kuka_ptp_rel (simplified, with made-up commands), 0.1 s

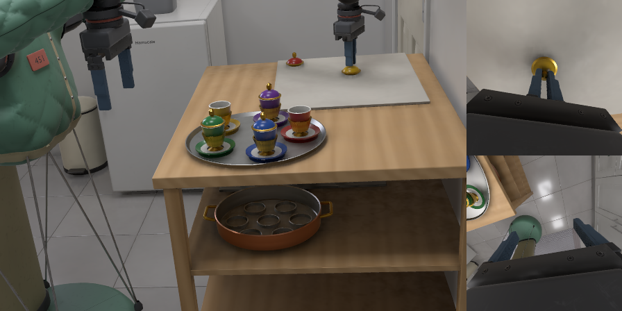R joints 106 82 -82 130 -73 107 -130, 513 -431 243, 0 0 -100, 0 -100 0, 110. L joints 108 47 -118 83 104 -76 11, 892 396 46, 0 0 -100, -34 -94 0, 12. Torso joints 576. Base. Camera 973 -1500 594, -21 89 -40, 98 19 -9

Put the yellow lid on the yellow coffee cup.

L: PTP_REL {A1 0.84, A2 -0.04, A3 -0.63, A4 0.24, A5 0.50, A6 -0.04, A7 0.01}
L: GRIP(0.0)
